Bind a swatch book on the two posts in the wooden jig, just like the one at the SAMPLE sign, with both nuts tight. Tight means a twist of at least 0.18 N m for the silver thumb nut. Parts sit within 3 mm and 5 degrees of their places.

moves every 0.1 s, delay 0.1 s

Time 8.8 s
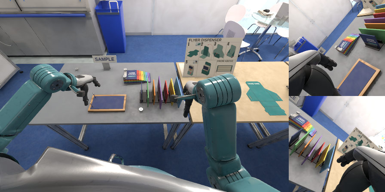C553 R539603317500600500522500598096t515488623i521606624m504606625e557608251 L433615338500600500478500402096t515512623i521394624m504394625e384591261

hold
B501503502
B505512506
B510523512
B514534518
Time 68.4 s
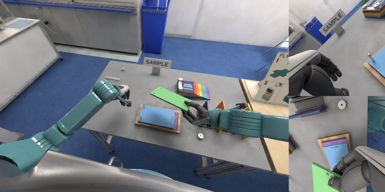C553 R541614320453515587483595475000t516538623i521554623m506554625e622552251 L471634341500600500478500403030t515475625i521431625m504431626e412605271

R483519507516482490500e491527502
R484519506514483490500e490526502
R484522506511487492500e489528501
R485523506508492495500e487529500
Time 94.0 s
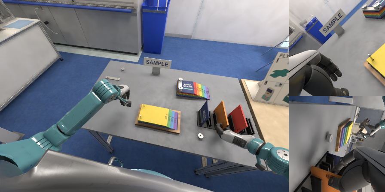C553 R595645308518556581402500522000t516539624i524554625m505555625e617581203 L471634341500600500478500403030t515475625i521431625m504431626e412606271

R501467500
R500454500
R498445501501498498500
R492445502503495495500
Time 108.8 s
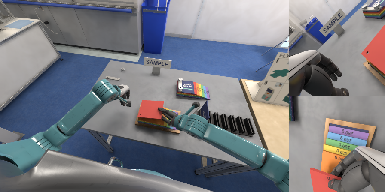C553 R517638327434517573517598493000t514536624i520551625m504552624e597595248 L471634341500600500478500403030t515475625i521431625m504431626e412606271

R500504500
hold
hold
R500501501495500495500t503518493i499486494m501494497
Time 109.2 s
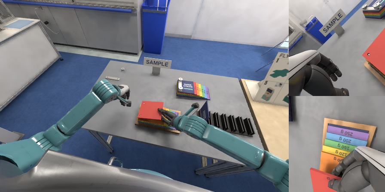C553 R517640327434517573517598493000t514536624i520551625m504552624e596595248 L471634341500600500478500403030t515475625i521431625m504431626e412606271

R500502501489501490500t501506498i500495498m500498499
R499503501485502486500t500499500i500501500m500501500
R500503501484502485500t500499500m499502500e485489530
R508503500488501489500t500498500i500502500m500502500
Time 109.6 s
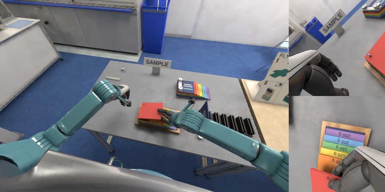C553 R517641327438535570529594480002t514535624i520552625m504553624e593594254 L471634341500600500478500403030t515475625i521431625m504431626e412606271

R517504498493500493500t500501500i500500499m500500499
R521503492498500495500t500497500i500503500m500503500
R520500485501500494500t501493500i500511500m500510500
R517495474503501488500t501493500m500510501
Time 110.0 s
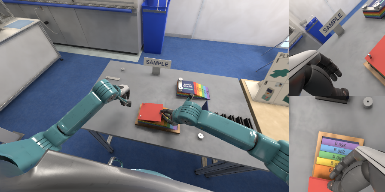C553 R523643326444550566540586469005t514534624i520553625m504555624e594590258 L471634341500600500478500403030t515475625i521431625m504431626e412606271

R514492465504501483500t501497500i501508500m500507501
R516492466505501480500t501501500
R520495473505501478500
R525498482505502477500e501492509
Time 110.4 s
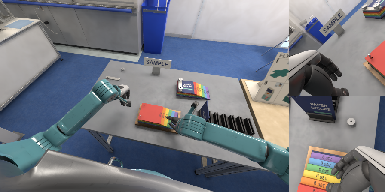C553 R531641313456557569558577473021t515528624i521564625m504564625e598590255 L471634341500600500478500403030t515475625i521431625m504431626e412606271

R528500488506502477500e502479523
R531501490506502477500e500471531
R532501490506501476500e495472531
R532501491505501476500e490478527
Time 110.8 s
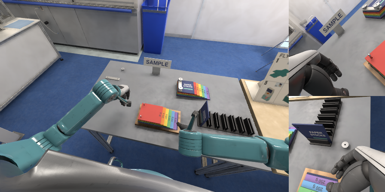C553 R543641307478562575580556477020t515529624i521564625m504564625e598583262 L471634341500600500478500403030t515475625i521431625m504431626e412606271

R532502491505502476500e488485522
R532502491505502477500e486492517
R531502492505501477500e485495514
R531502498505501478500e485494513
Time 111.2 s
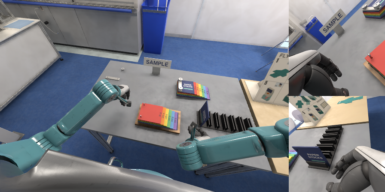C553 R558641303500560580594528479020t515529624i521564625m504564625e594576271 L471634341500600500478500403030t515475625i521431625m504431626e412606271

R530501505505502481500e485491515
R524501509503502487500e487490514
R516501510502501491500e490491511
R508500506e494494506
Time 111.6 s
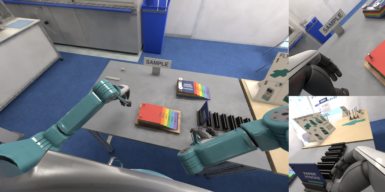C553 R570641304517552584598504479020t515529624i521564625m504564625e588573277 L471634341500600500478500403030t515475625i521431625m504431626e412606271

hold
hold
R500500500
R501501501t500502500i500498500m500498500
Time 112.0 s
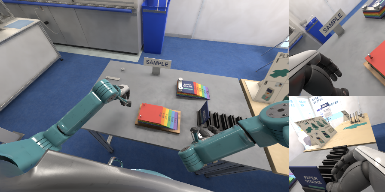C553 R573641305519550584598500478020t515529624i521564625m504564625e587571278 L471634341500600500478500403030t515475625i521431625m504431626e412606271

R502502506t500505499i500497499m500498499
R503504512t500501500i500498500m500498500
R504506519t500505499i500496499m500498499
R504507522t501512497i499492498m500496499
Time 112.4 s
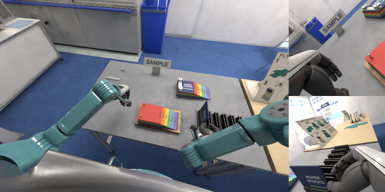C553 R574643309519550584598500478015t515532623i521562625m504562625e587571279 L471634341500600500478500403030t515475625i521431625m504431626e412606271

R504506519t500500501i500499500m500499500
R503505514t500504499i500497499m500498500
R502503508t499493502i500500502m500498501
Rm500496501
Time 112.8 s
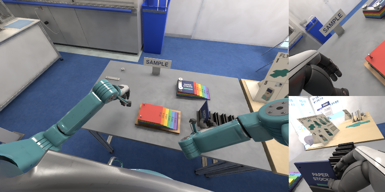C553 R575645316519550584598500478006t516537623i521558624m504560625e586571279 L471634341500600500478500403030t515475625i521431625m504431626e412606271

Ri500499501
Ri500495500m500495500
Ri500494500m500494500
hold
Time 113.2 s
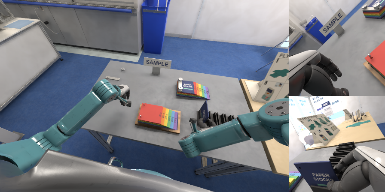C553 R575645316519550584598500478008t515532624i521555626m504555625e586570279 L471634341500600500478500403030t515475625i521431625m504431626e412606271

Rt501508498i500495498m500498499
Rt502519494i499489495m501495497
Rt503528489i499485492m501492495
R500498500i499485492
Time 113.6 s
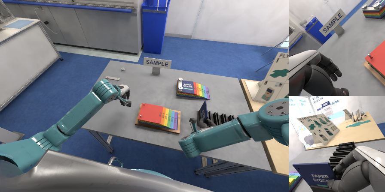C553 R575645316519550584598500478000t515536623i521550625m504552625e586570279 L471634341500600500478500403030t515475625i521431625m504431626e412606271

R499490500i500484492
R499479500t504523491m500492496
R499464500500500501500
R497455501498499503500
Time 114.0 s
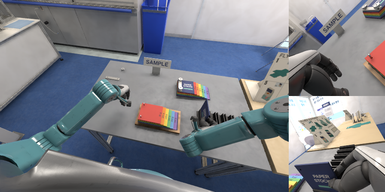C553 R575639316519551584598500478000t514538623i518551624m504551625e587568280 L471634341500600500478500403030t515475625i521431625m504431626e412606271

R489461504492493509500
R481473507487488515500
R476485508484485518500
R475493508483484520500
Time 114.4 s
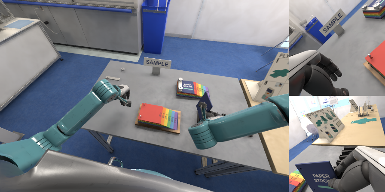C553 R569625318500563578598514489000t515538623i519551625m504551625e595551280 L471634341500600500478500403030t515475625i521431625m504431626e412606271

R474497508483484520500
R474498508483484520500e523485482
R473498509482483521500e521490482
R473498510482483521500
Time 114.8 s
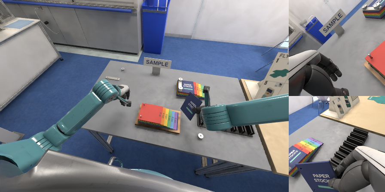C553 R556624321464575556591541504000t515538623i519551625m504551625e604541275 L471634341500600500478500403030t515475625i521431625m504431626e412606271

R472498510483484521500
R471499511483484521500
R470499511482484521500
R469499512482484521500
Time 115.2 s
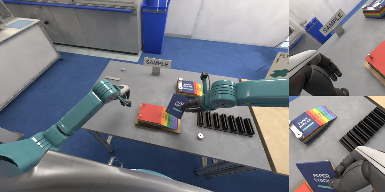C553 R543623323432569524573568510000t515538623i519551625m504551625e607538272 L471634341500600500478500403030t515475625i521431625m504431626e412606271

R468500513483484521500
R466502512483484521500
R465502511483484520500
R465503510484484520500t502523490i501483491m501493496
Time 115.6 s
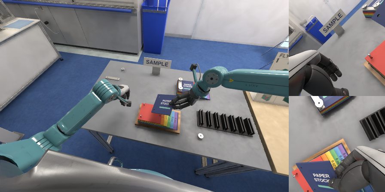C553 R528622327412547491547588504000t515538623i519551625m504551624e601546277 L470634341500600500478500403030t515475625i521431625m504431626e412606271

R468507508487487517500
R474514506491491512500
R482518504496496506500
R488518503499499502500i499484492
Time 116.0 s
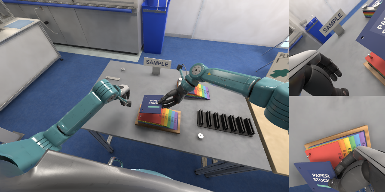C553 R515625330408524469528596494000t515538623i520551624m505551625e584561284 L471634341500600500478500403030t515475625i521431625m504431626e412606271

R494511502
hold
Ri497486493m500491495
hold
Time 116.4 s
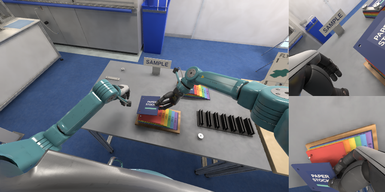C553 R513629330408524469527596494000t515538623i523550624m505552625e578565285 L471634341500600500478500403030t515475625i521431625m504431626e412606271

Ri496488494
Rt503523490i494491496
hold
R501504500497500499500t505523490i496487494
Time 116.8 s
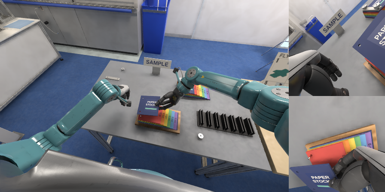C553 R513629330408524469527596494000t514538623i523550625m505553625e578565285 L471634341500600500478500403030t515475625i521431625m504431626e412606271

R501508499493501498500
R500510498491501498500i498484492
R501511499491501498500i500482491
R501511500491501498500
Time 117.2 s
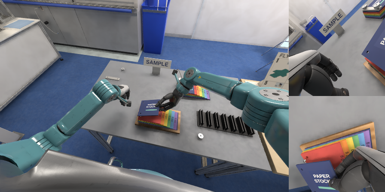C553 R514632330408523468529594484000t514538623i518551625m505551624e573567286 L471634341500600500478500403030t515475625i521431625m504431626e412606271

R501509499492501498500
Ri499484492
hold
hold
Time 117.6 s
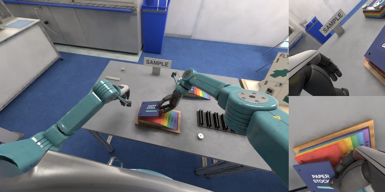C553 R514635330408522467531592476000t514538623i520551625m505552625e563570286 L471634341500600500478500403030t515475625i521431625m504431626e412606271

Rt505523490i501483492
hold
hold
R500498500501500500500
